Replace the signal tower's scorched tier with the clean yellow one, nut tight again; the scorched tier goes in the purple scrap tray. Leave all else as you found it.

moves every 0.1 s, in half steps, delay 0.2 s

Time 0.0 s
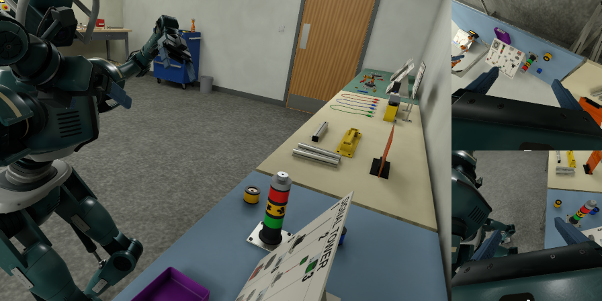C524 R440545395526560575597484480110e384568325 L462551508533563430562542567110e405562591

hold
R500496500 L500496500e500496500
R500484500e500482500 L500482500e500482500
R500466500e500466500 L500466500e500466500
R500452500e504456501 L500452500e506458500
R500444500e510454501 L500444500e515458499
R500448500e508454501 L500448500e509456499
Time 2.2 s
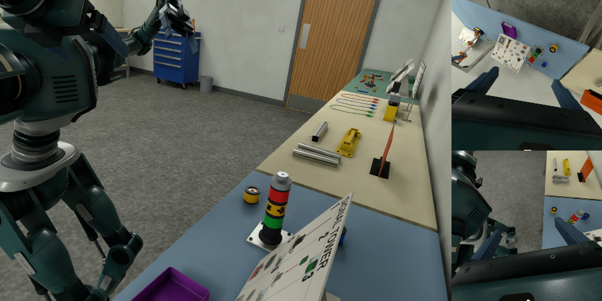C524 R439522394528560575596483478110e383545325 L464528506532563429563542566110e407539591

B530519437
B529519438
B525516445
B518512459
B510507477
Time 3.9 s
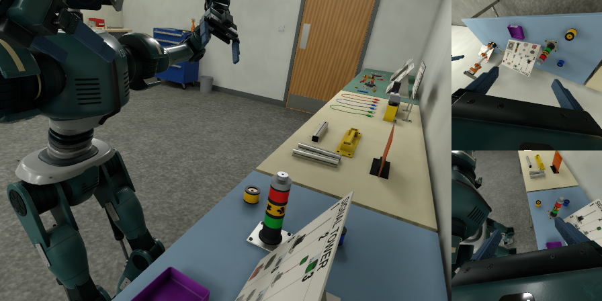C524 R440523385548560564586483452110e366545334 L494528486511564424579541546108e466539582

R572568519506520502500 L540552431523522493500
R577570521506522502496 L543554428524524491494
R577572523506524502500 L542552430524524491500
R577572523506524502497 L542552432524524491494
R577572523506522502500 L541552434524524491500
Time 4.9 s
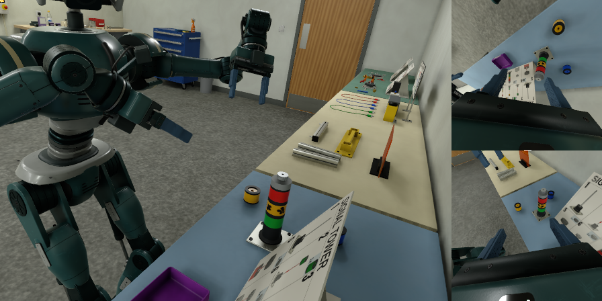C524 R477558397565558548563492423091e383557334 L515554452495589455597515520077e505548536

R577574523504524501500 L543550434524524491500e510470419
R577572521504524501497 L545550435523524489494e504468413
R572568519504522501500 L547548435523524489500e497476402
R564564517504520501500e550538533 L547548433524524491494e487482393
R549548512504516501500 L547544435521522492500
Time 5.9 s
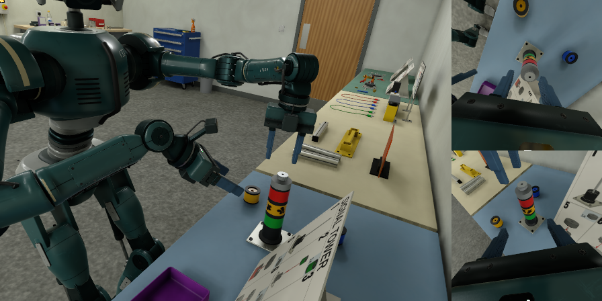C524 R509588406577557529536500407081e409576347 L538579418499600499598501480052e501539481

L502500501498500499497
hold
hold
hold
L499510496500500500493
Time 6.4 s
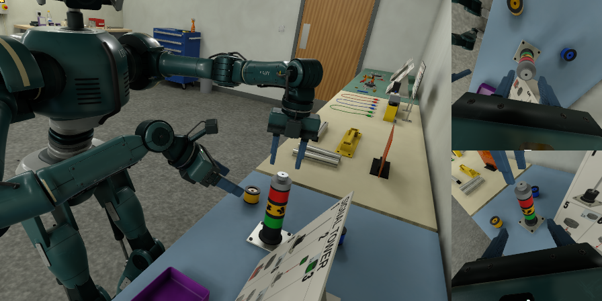C524 R509588406577557529535500407081e409576347 L539580418500600500598500478049e501539480

L499522491500500500488
L499528491
L499526496
L500524500
L500520500
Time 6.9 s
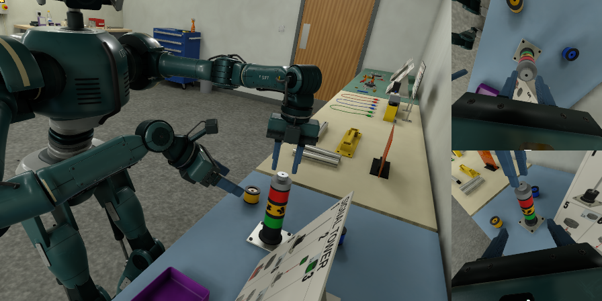C524 R509588406577557529535500407081e409576347 L539583416500600500598500478037e500540479

L500512500
L500504500500500500497
L500500500500500500497
L500500500500500500480
hold
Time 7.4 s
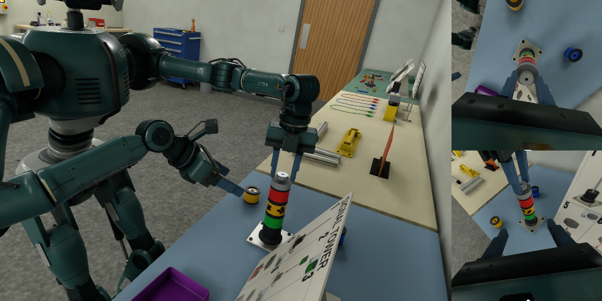C524 R509588406577557529535500407081e409576347 L539587416500600500598500478034e501543480

hold
hold
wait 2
L502500501501454498500
L502500501501410498500
L500500500503392499500
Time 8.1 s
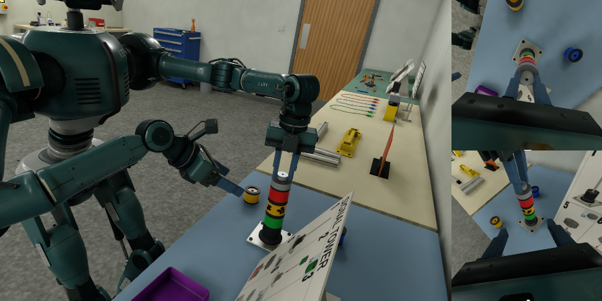C524 R509588406577557529535500407081e409576347 L539587416500600500598500478026e501543480

L500500500503390499500
L500500500503390499500
L500500500501390498500
L500500500503390499500
L500500500503392499500
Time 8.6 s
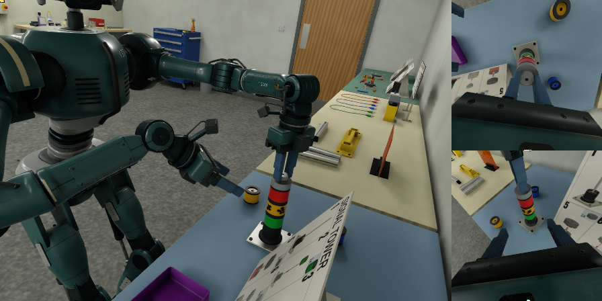C524 R509588406577557529535500407081e409576347 L539587416500600500577500564026e501543479

L500500500503392499500
L500500500503390499500
L500500500503390499500
L500500500502390501500
L500500500502390501500
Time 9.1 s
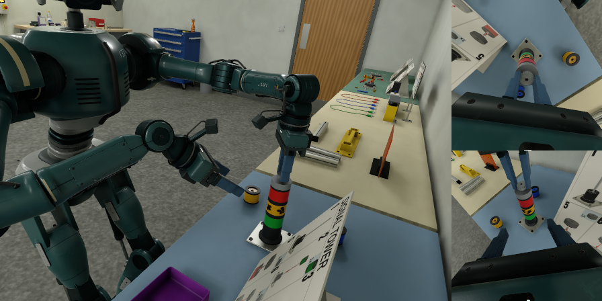C524 R509588406577557529535500407081e409576347 L539587416500600500487500599026e501544480

L500500500502390501500
Re502500501 L500500500502390501500e496508492
L500500500502390501500
L500500500502392501500
L501500498502398501500
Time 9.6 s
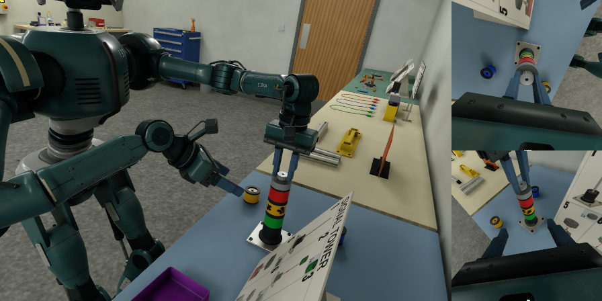C524 R509588406577557529535500406081e409576347 L539587416500600500409500542026e501545479

L501500498502434501500
hold
L501500498500496500500
hold
hold
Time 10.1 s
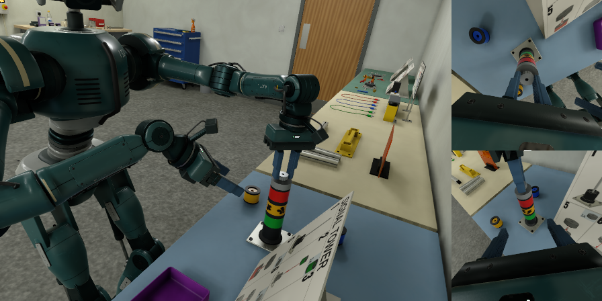C524 R509588406577557529535500407081e409576347 L539587416500600500403500475026e500545479

L501500498500502500510
L501500498500502500508
hold
L500500500500500500500
L500500500500508500500
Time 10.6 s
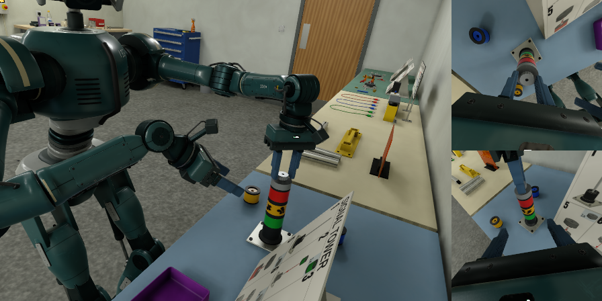C524 R509588406577557529535500406081e409576347 L539587416500600500403500475034e500545478

L500500500500546500500
L500500500500588500500
L500500500497610501500
L500500500497614501500
L500500500500612500500
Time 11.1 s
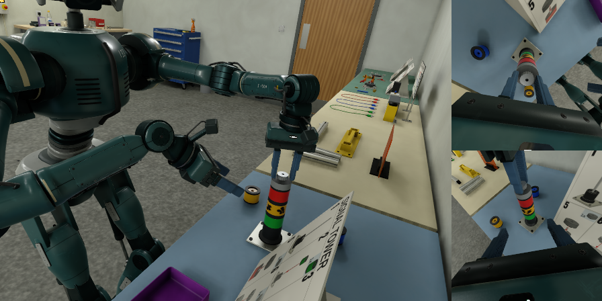C524 R509588406577557529535500407081e409576347 L539587416500600500402500518034e500545478

L500500500500614500500
L500500500500614500500
L500500500500614500500
L500500500499614502500
L500500500497612501500
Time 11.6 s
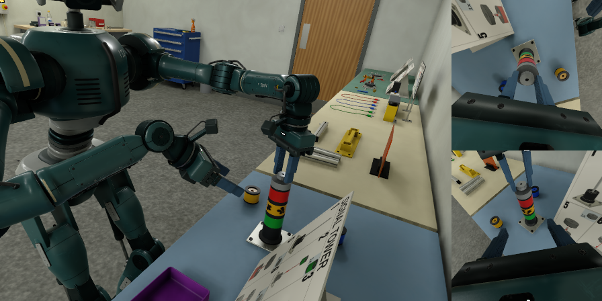C524 R509588406577557529535500407081e409576347 L539587416500600501476500597034e500544479

L500500500498612499500
L500500500500614500500
L500500500500614500500
L500500500499614502500
L501500503499612502500
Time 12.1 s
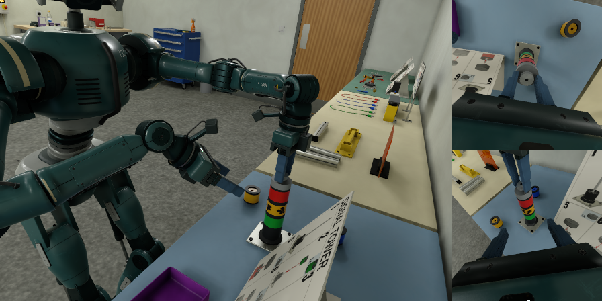C524 R509588406577557529535500407081e409576347 L539587416500600500564500577034e500543479

L500500500500614500500
L500500500498614499500
L500500500497612501500
L502500501499612502500
L500500500500614500500
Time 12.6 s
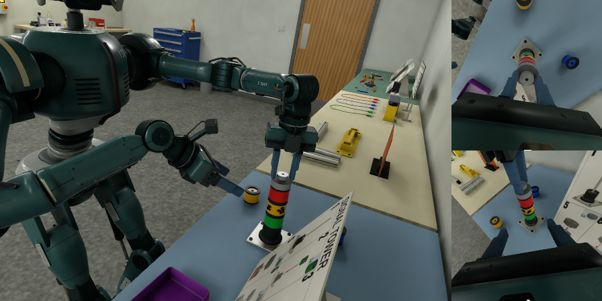C524 R509588406577557529535500407081e409576347 L539587416500600500597500474034e501542480

L498500499500614500500
L500500500500614500500
L500500500499614502500
L500500500499614502500
L500500500500614500500
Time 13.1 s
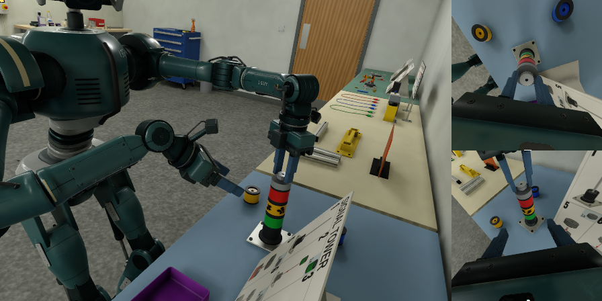C524 R509588406577557529535500407081e409576347 L539587416500600500536500407034e501541480

L500500500498614499500
L500500500499612502500
L500500500500606500500
L501500498500568500500
L502500501500526500500
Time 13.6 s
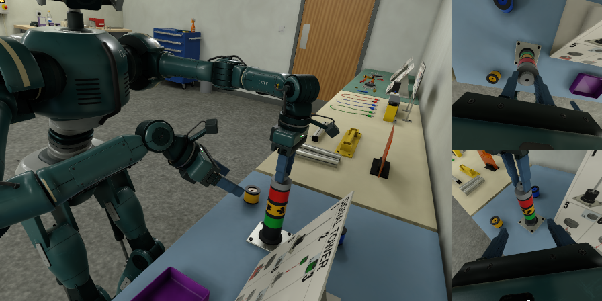C524 R509588406577557529535500407081e409576347 L539588416500600500439500421034e501541480

hold
L500500500500500500486
hold
hold
hold
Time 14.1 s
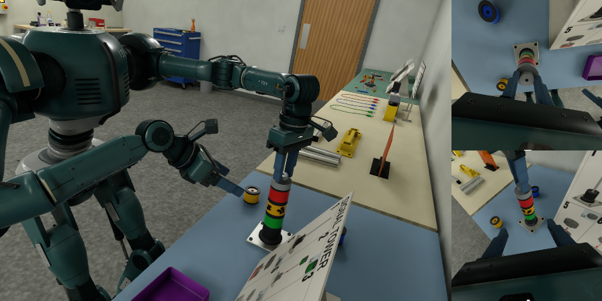C524 R509588406577557529535500407081e409576347 L539587416500600500424500435027e501541480

L500500500500492500500
L500500500500452500500
L500500500500410500490
L500500500500390500500e501510498
L500500500503388499500
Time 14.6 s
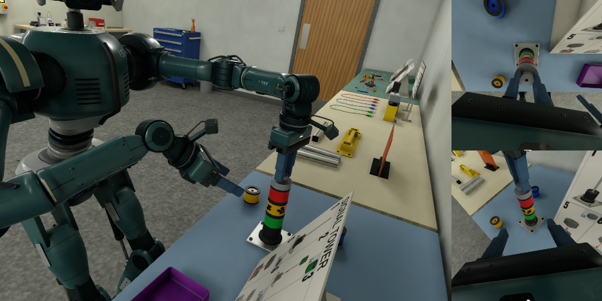C524 R509588406577557529535500407081e409576347 L539587416500600500441500419026e501541480

L500500500503388499500
L500500500501386498500
L500500500501386498500
L500500500500386500500
L500500500500386500500
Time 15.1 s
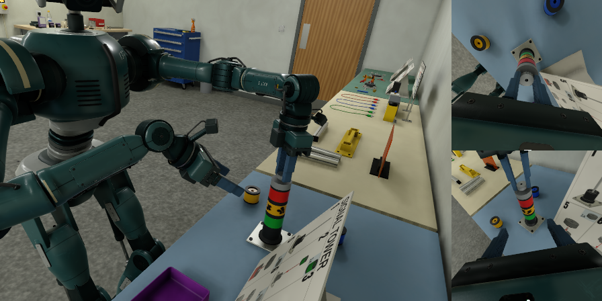C524 R509588406577557529535500407081e409576347 L539587416500600500539500408026e501542480

L500500500502386501500
L501500498502386501500
L501500498502386501500
L501500498500386500500
L501500498500386500500
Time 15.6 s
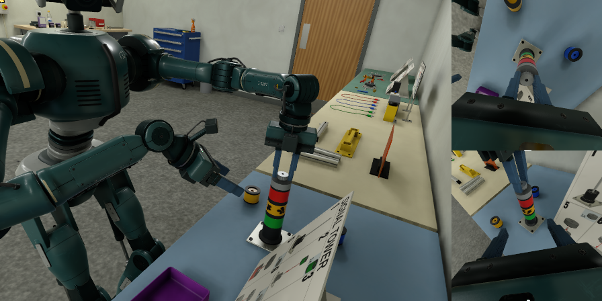C524 R509588406577557529535500407081e409576347 L539587416500600500599500487026e501542480

L501500498500386500500
L501500498501386498500
L501500498503386499500
L503500499503386499500
Re499500502 L503500499501386498500e499508497
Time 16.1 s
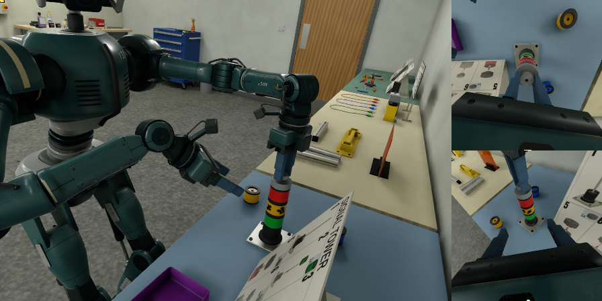C524 R509588406577557529535500407081e409576347 L539587416500600500553500585026e501543480

L503500499501386498500
L502500501503386499500
L502500501503386499500
L502500501503386499500
L502500501503386499500
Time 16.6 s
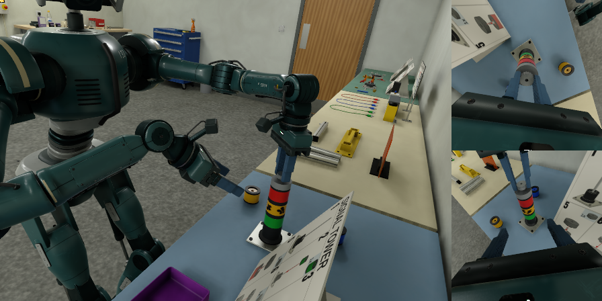C524 R509588406577557529535500407081e409576347 L539587416500600500463500593026e501544479

L502500501502386501500
L502500501502386501500
L499500502502386501500
L499500502502394501500
L499500502502432501500
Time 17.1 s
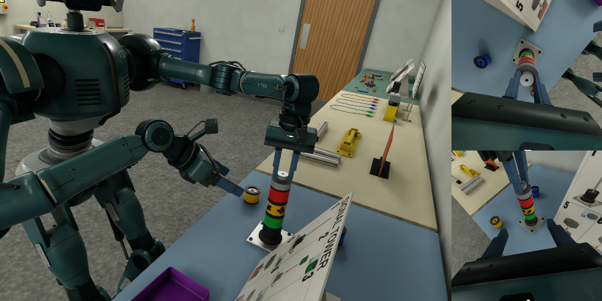C524 R509588406577557529535500407081e409576347 L539587416500600499401500515026e501545479

L499500502502474501500
hold
hold
L499500502502500501510
L499500502502500501508
hold
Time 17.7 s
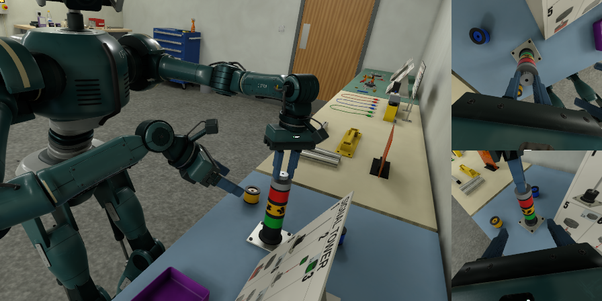C524 R509588406577557529535500407081e409576347 L539587416500600500403500475026e500545479

hold
L500500500500526500500
L500500500500570500500
L500500500499600502500
L500500500499612502500
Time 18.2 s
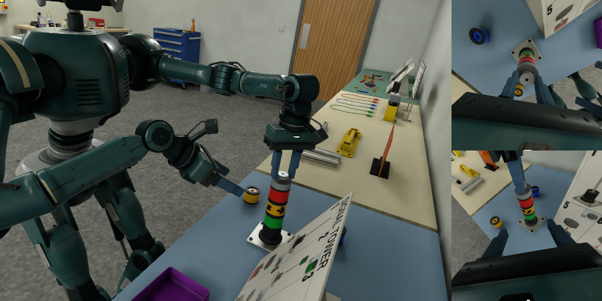C524 R509588406577557529535500407081e409576347 L539587416500600500401500488034e500545479

L501500498497614501500
L500500500498614499500
L500500500498614499500
L500500500500614500500
L502500501500614500500
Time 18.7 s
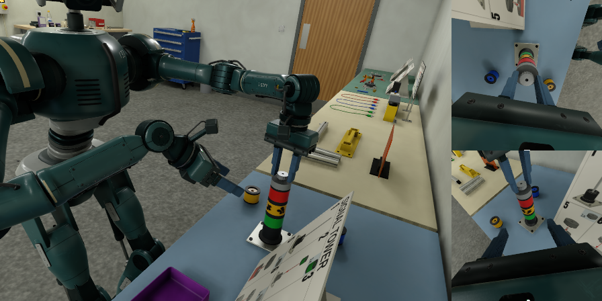C524 R509588406577557529535500407081e409576347 L539587416500600500430500571034e501544479

L501500498500614500500
L500498500499614502500
L500500500499614502500
L500500500498614499500
L500500500498614499500
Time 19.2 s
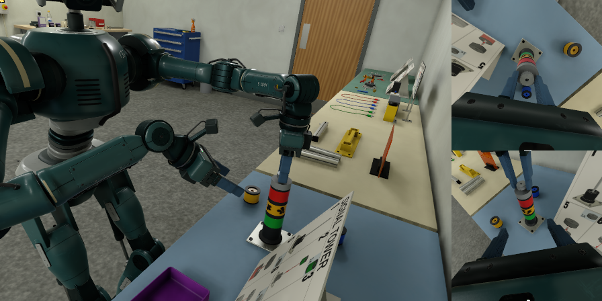C524 R509588406577557529535500407081e409576347 L539587416500600500527500596034e500543479

L500500500499612502500
L500500500499612502500
L500500500500614500500
L502500501498614499500
L500500500498614499500
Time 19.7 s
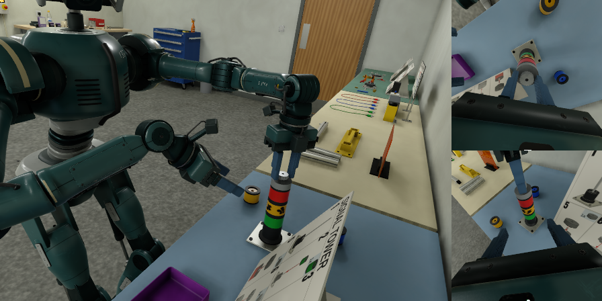C524 R509588406577557529535500407081e409576347 L539587416499600500597501526034e501542479

L500500500500614500500
L500500500500614500500
L501498498499614502500
L500498500499614502500
L498500499500614500500
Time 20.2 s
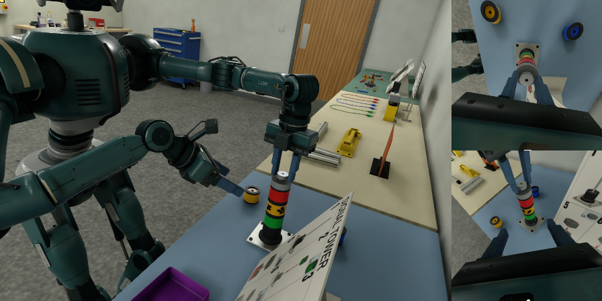C524 R509588406577557529535500407081e409576347 L539587416500600500571500429034e501542480

L500502500500612500500
L500500500500612500500
L500500500500614500500
L500500500500614500500
L500500500499588502500
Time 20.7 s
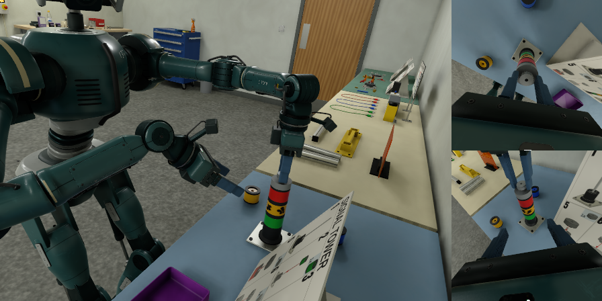C524 R509588406577557529535500407081e409576347 L539587416500600500475500403034e501541480

L500500500500546500500
L500500500500512500500
hold
L500500500500500500486
L500500500500500500500
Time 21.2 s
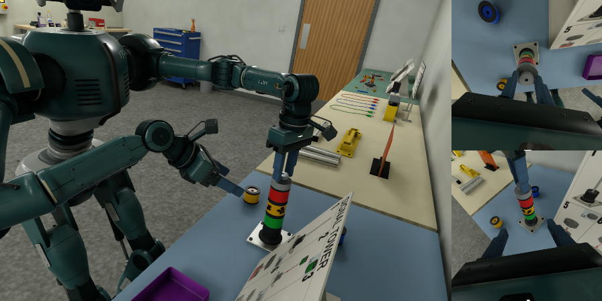C524 R509588406577557529535500407081e409576347 L539587416500600500423500436034e501541480

hold
hold
L500500500500474500500
L500500500500430500500
L500500500500398500490e501510496
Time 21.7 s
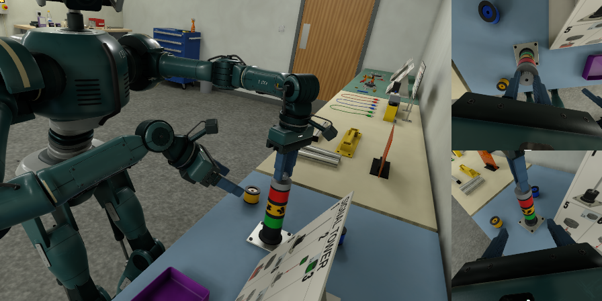C524 R509588406577557529535500407081e409576347 L539587416500600500424500436026e501541480

L500500500500388500500
L500500500500386500500
L500500500502388501500
L500500500502388501500
L500500500503386499500
